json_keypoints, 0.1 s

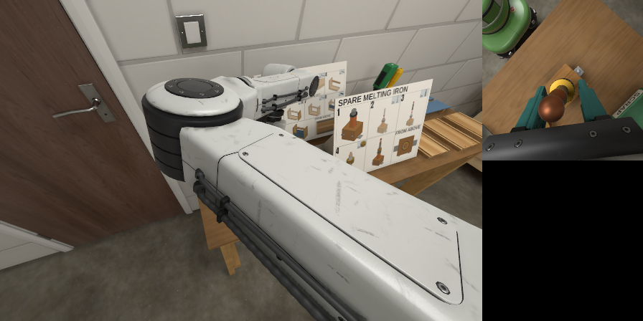R 819 -52 137, -30 27 -92, 68 74 0, 47. Base. Head -25 50. Camera 512 163 557, 58 -27 -77, -42 -91 0
{"arm": {"points": [854.9, -85.0, 246.3, 796.7, -77.0, 136.4, 842.1, -27.3, 136.6]}, "base": [0.0, 0.0, 0.000], "head": [-0.429, 0.874]}

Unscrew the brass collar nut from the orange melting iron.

{"arm": {"points": [851.1, -88.8, 245.6, 804.0, -65.9, 135.8, 834.2, -39.2, 135.8]}, "base": [0.0, 0.1, 0.000], "head": [-0.431, 0.874]}
